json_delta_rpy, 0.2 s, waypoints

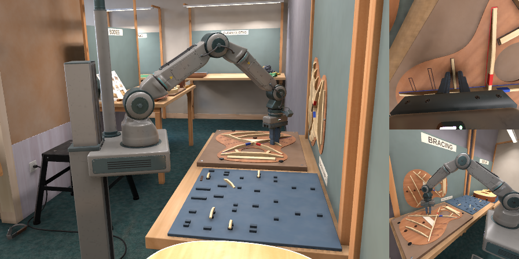R 650 104 34, 0 0 -100, -89 -45 0, 18. Base. Camera 134 -1399 482, 10 97 -24, 99 -11 -3

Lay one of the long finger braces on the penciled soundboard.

{"arm": {"position": {"x": -0.1, "y": -0.4, "z": 15.4}}}
